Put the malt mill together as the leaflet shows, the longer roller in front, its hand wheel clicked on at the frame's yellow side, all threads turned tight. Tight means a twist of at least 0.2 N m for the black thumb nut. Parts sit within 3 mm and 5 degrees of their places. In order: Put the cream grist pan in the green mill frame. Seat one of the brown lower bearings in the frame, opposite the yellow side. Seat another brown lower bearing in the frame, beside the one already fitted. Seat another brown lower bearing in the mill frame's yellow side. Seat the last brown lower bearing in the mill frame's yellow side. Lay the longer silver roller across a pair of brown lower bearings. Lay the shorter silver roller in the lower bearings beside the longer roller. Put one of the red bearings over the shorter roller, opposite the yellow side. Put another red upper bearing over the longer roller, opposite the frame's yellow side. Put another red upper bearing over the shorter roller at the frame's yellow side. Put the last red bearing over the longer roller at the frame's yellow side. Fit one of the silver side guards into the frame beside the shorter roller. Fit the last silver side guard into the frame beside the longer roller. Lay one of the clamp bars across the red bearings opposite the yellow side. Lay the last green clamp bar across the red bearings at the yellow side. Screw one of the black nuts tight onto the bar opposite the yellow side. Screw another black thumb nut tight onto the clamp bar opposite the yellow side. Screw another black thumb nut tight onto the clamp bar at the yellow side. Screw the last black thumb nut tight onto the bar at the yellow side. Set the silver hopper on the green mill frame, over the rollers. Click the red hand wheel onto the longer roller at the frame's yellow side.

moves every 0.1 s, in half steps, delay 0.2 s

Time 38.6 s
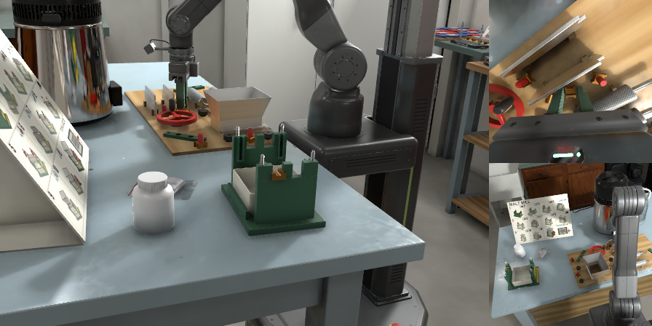C521 R460603618500600500510500599026e517472605

hold
hold
hold
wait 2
R503496501
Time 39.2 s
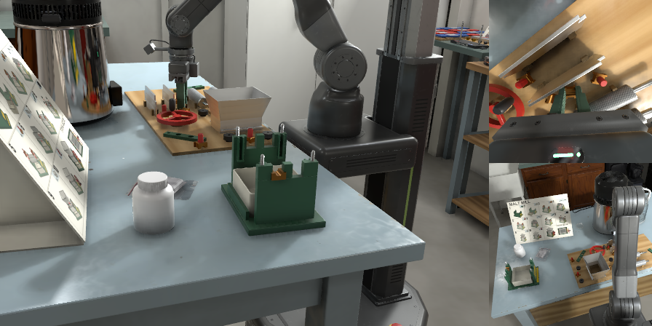C521 R460603618500600500510500599019e517472605

R503482501
R502462499
R501436497
R505420493
R515418469500498500500
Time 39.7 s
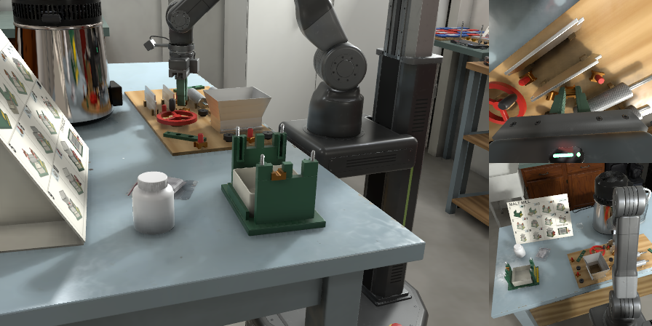C521 R461599618500600500510500599019e520470606

R524426441500494500500
R534448417500494500500
R537470403499494498500
R539484398499494498500
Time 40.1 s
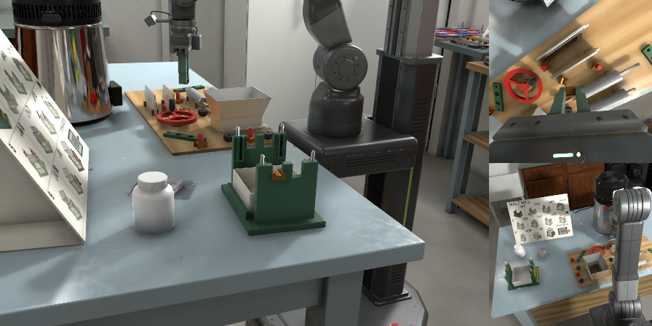C521 R463582611500600501508499600019e535465605

R539492398499494498500
R542494399498494501500
R541494397498494501500
R541494397497492499500
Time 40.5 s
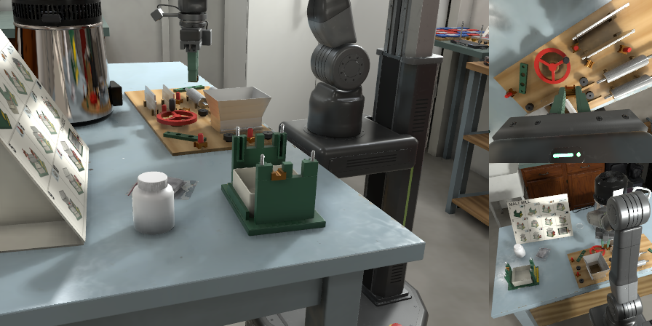C521 R471578589500600501504499600019e544463601

R539496398497492499500
R539496398497494499500
R539496398499494498500
R539496398499492498500
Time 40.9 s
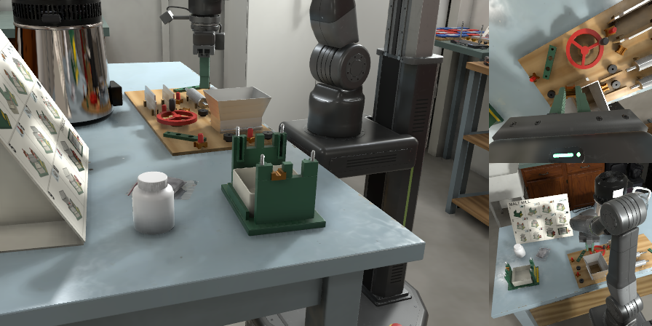C521 R480576567500600501498499600019e548463597

R539496398497492499500
R540496395498492501500
R540496395500492500500
R539496398499492498500
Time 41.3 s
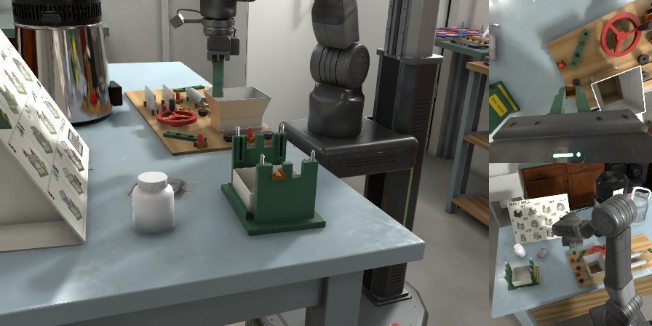C521 R488575545500600501493499600019e548463591

R539494398497492499500
R539494398497494499500
R539496398499494498500
R539496398499492498500
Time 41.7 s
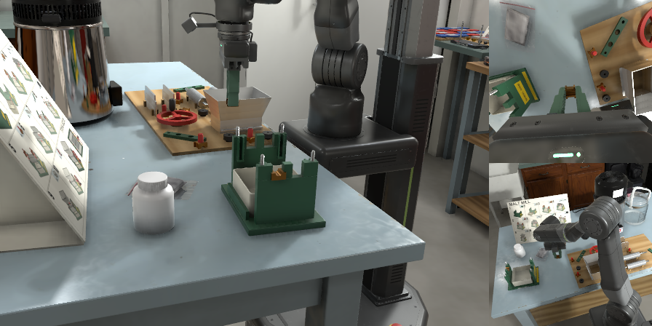C521 R497574522500600501487499599019e548466581

R539496398500492500500
R538494401498494501500
R538494401497494499500
R538494401499494498500
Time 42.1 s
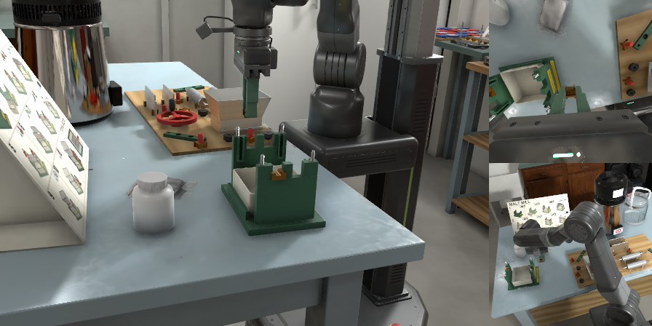C521 R505573500500600501482499598019e549470568

R540494400500494500500
R540494400498494501500
R539496402497494499500
R534502410497494499500
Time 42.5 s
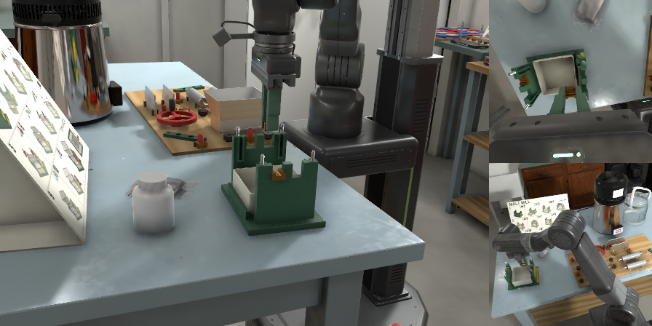C521 R514572477500600501477499597019e550477554

R529508424
R521514452500498500500
R511518475
hold
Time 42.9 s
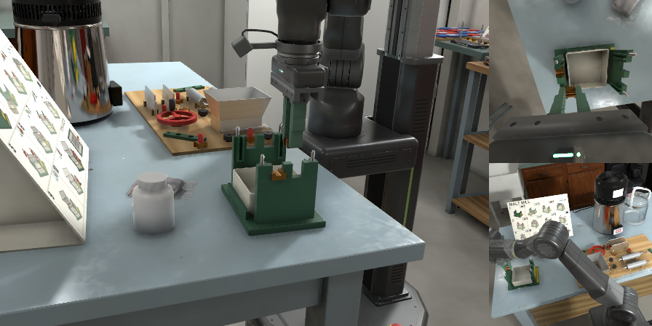C521 R521573458500600500474500597019e552486541

R501502502
hold
hold
hold
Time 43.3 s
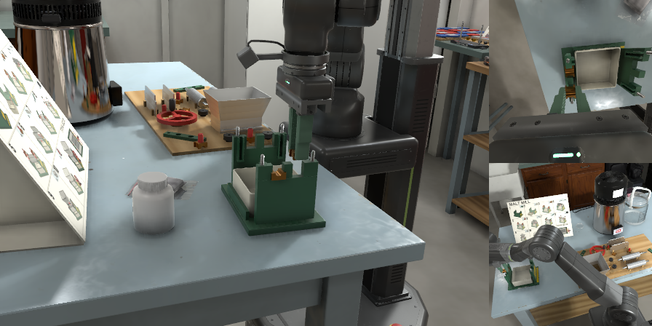C521 R522575454500600501473499596019e552489537

hold
hold
R500496504
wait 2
R499498503
hold
R501502502
R503506501
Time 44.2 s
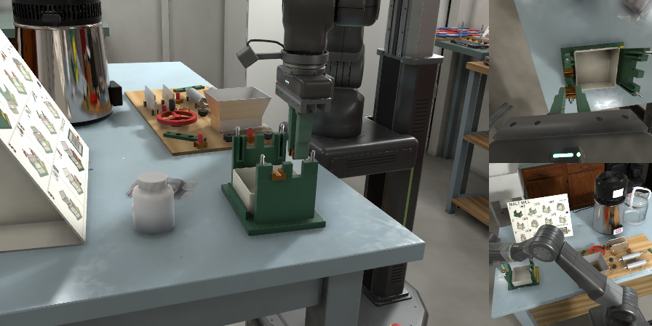C521 R522575455500600501473499596019e552489538

R503508501498498501500
R499506503
R498502501
R498500501
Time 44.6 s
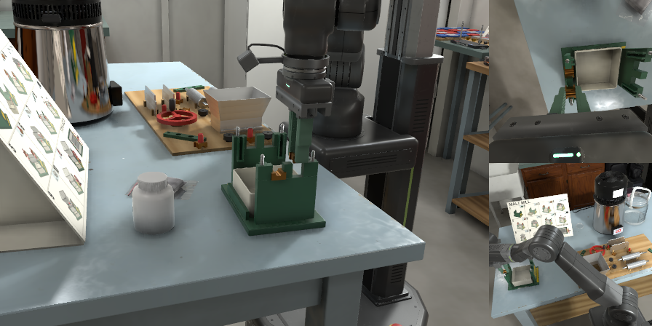C521 R522577454500600500472500596019e552489537

hold
R503500505
hold
R499498503
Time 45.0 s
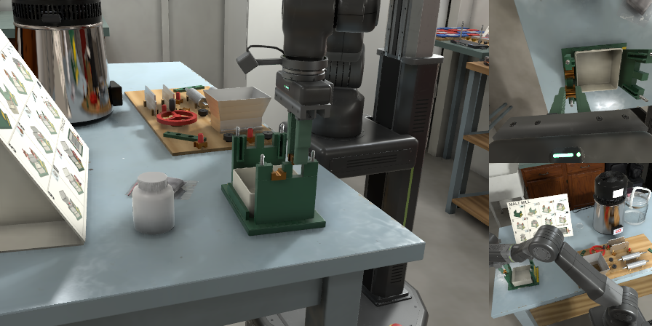C521 R522577454500600500472500596019e552489537

hold
R500498500
R503498501
R500498504
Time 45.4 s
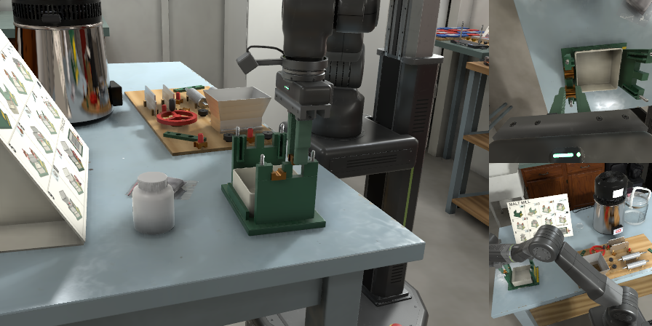C521 R522577454500600500472500596019e552489537

R499500507
R499506503
R501510502
R501510502
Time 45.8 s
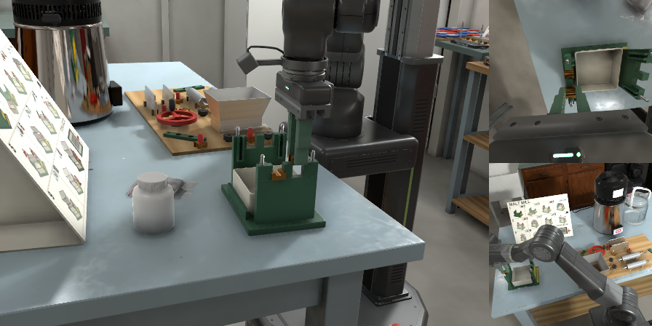C521 R522578454500600499473500596019e552489537

R501508502
R501508502
R499510503
R500510504
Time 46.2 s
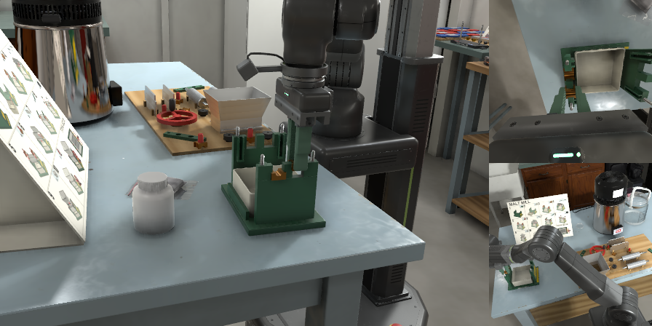C521 R522580454500600500472500596019e552490537

R501508502
R501508502
R501506502
hold
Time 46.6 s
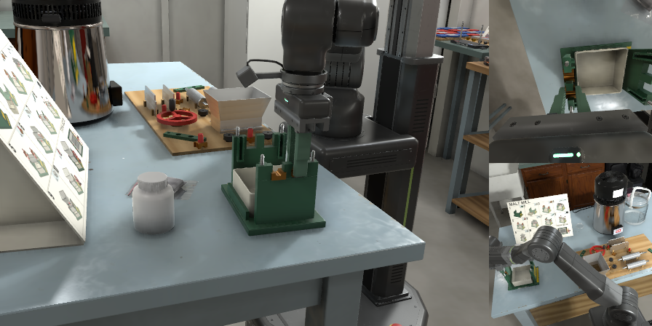C521 R522583454500600500473500596019e552490536

hold
R501500502500500500510
R501500502500500500507
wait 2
R499488503
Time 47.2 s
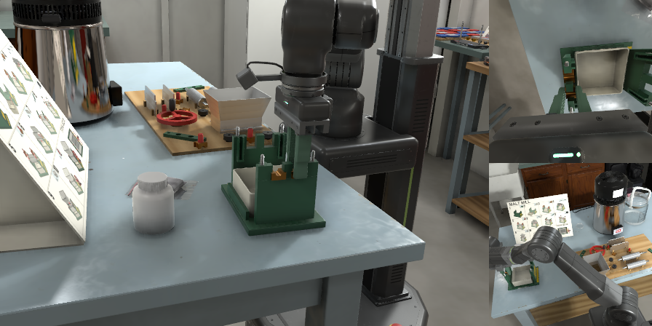C521 R522583454500600500472500596029e552491536

R499474503
R500452504
R499430507
R492434530500498500504
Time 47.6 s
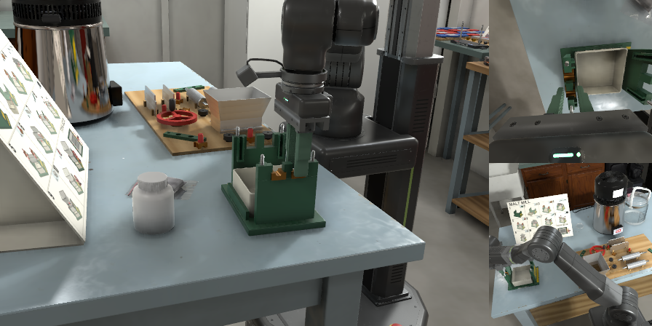C521 R522581454500600500472500596026e552490536

R475460567500492500500
R463484594500490500500
R461496602500490500500
R464502603500488500500
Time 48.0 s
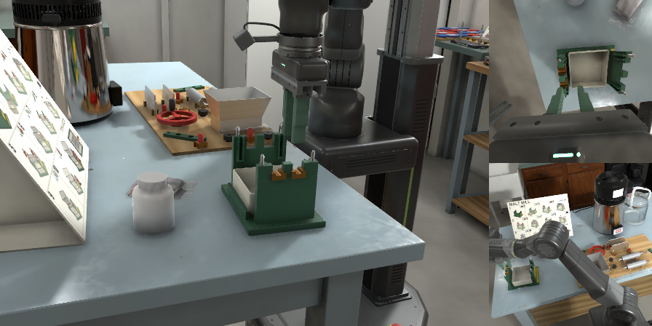C521 R520569461500600500470500595030e552483544

R463504601502486499500
R463506601502486499500
R463506601500486500500
R463504601500486500500
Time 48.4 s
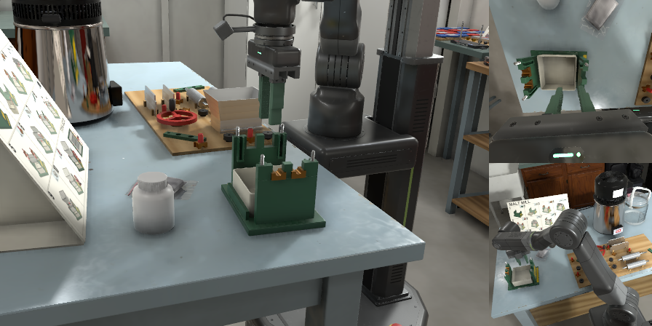C521 R511570483500600500461500592030e550474559

R461504602501486502500
R461506602501486502500
R463506601500484500500
R463506601502484499500
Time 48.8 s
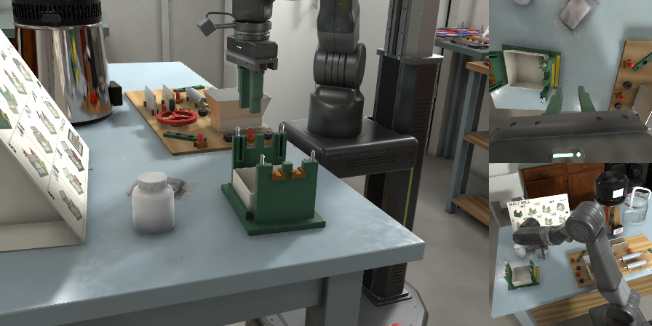C521 R503571505500600499452501588030e549468573

R463506601503484501500
R463506601501484502500
R462504599500484500500
R462504599500486500500
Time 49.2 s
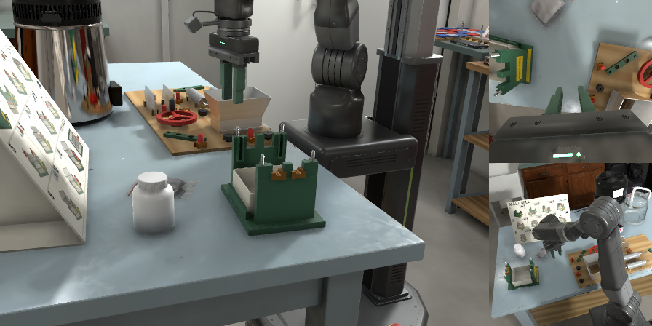C521 R495573527500600500441500581030e548465584

R460506600501486502500
R461506602501484502500
R463506601503484501500
R462506599503484501500
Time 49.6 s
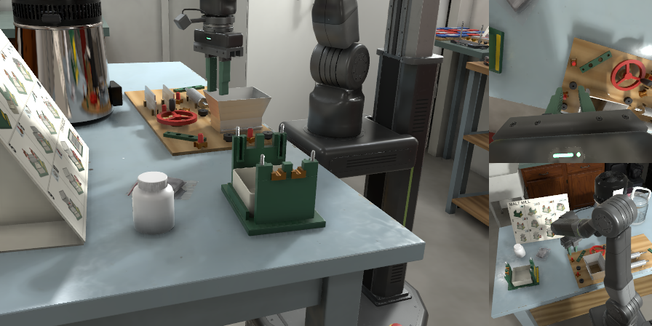C521 R486574548500600499433501574030e549463593

R460506600501486502500
R460506600501486502500
R462506599503486501500
R462508599503486501500
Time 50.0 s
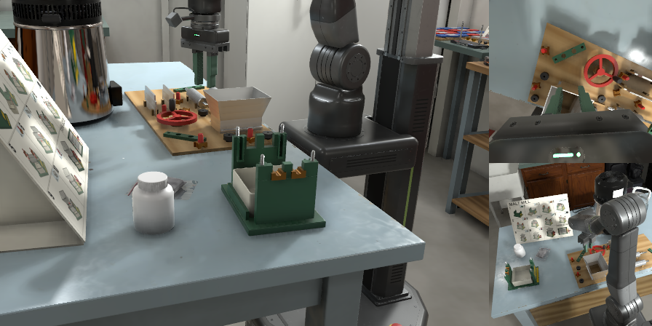C521 R478576570500600499424501565030e548462598

R460510600502488499500
R461520598500488500500
R464536591501488502500
R470552574503490501500
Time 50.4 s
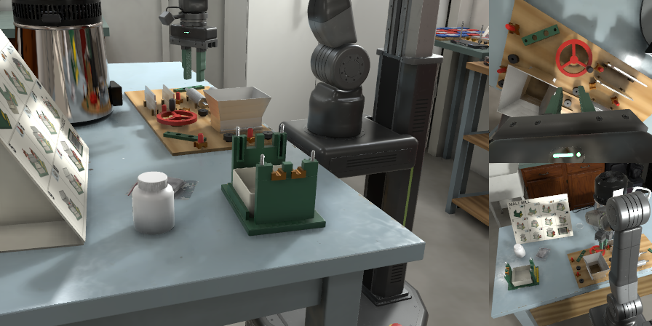C521 R470578592501600499418501557030e543463602

R480566546503492501500
R489564522503494501500
R497548506
R500526500
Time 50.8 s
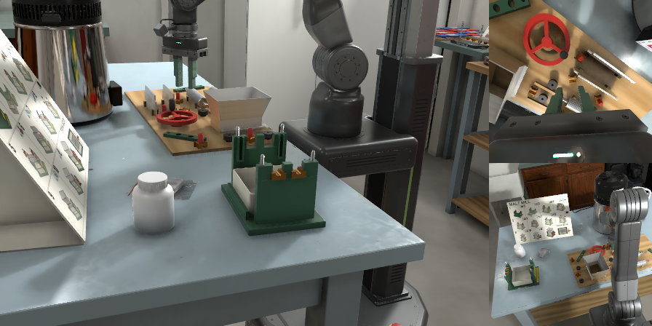C521 R464588608501600499414501551030e531466603

R502510499
hold
hold
hold
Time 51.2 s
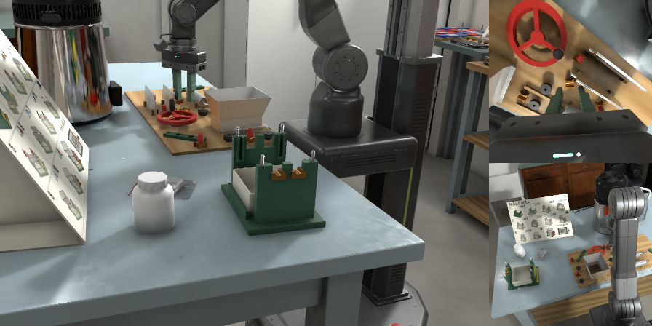C521 R463595608500600500413500549030e525468603

hold
hold
R503500496
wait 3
R501514502
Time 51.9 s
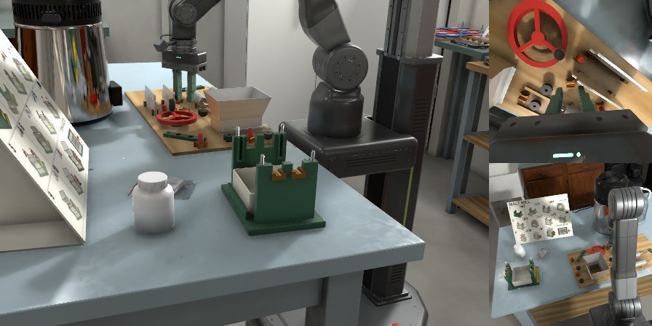C521 R463596608500600500413500550030e525468602

R501530502498500501500
R502534499
R502528499
R500516500
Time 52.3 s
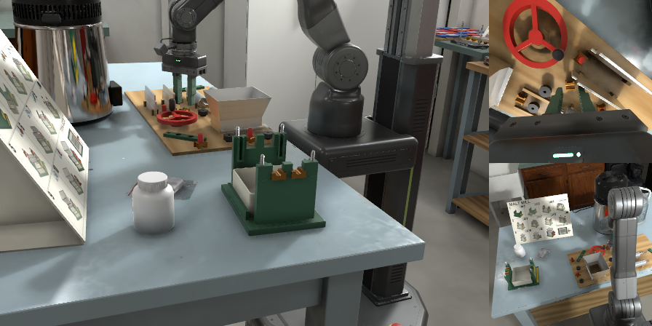C521 R463599608500600500413500550030e522469602

hold
R503500501
R503500501500500500470
hold
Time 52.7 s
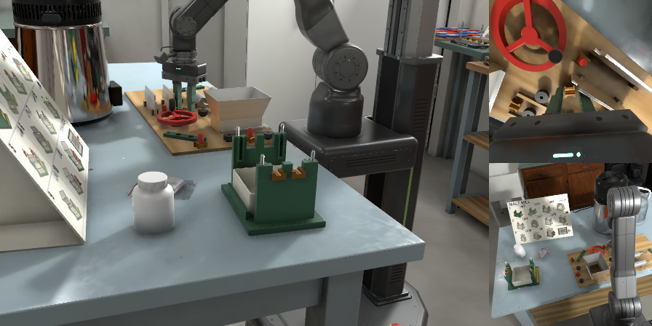C521 R463603608500600499413500550030e519471601

R502498499
R502498499
hold
hold
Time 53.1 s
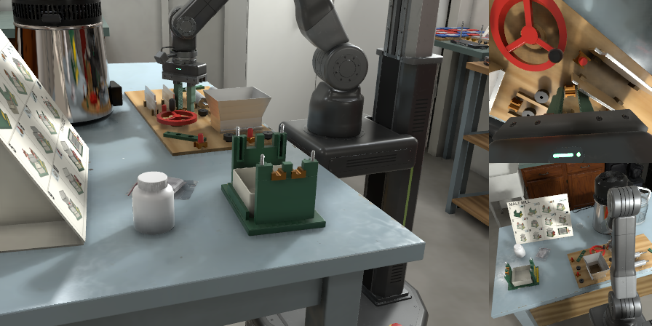C521 R463603608500600499413500550019e519471602

R500496500
R502482499
R502462499
R503436498501502502500
R505418493500504500500
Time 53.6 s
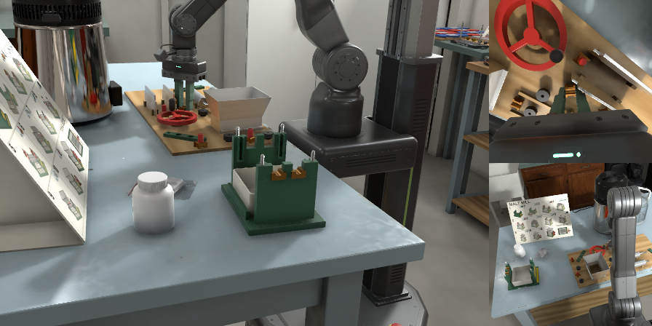C521 R463601608500600499413501550019e520470602

R514416467500508500500
R523426439500512500500
R531448416500516500500
R535468403499516498500
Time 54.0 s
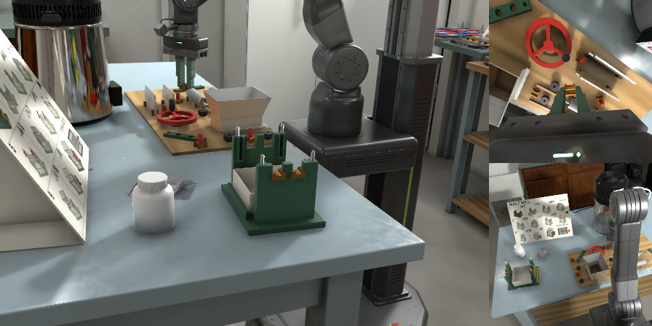C521 R465584603499600500416500554019e533465603

R538484396499518498500
R538490396499518498500
R538494396497520499500
R537494394498520501500
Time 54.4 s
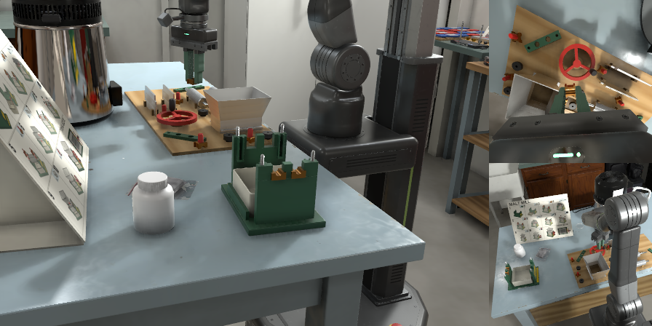C521 R472577582500600501423499564019e544463600

R537492394498520501500
R537492394499520498500
R538494396499522498500
R537494394497522499500
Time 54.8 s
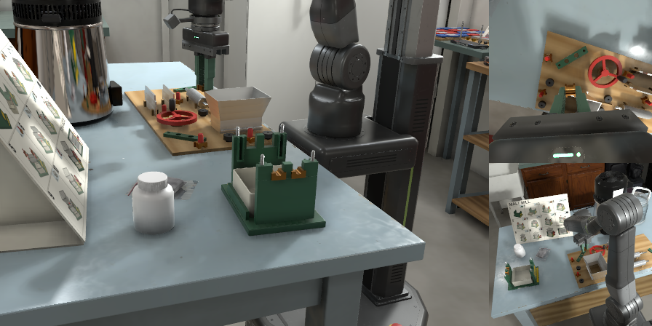C521 R480576559499600500434499575019e547463595

R537494394497520499500
R536494397499520498500
R536494397500520500500
R537494394498520501500
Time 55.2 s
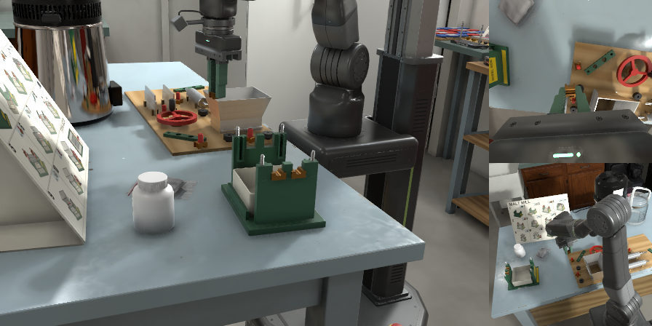C521 R488574537500600501446499584019e547464588

R537494394497520499500
R536494397497518499500
R536494397499518498500
R536496397500516500500
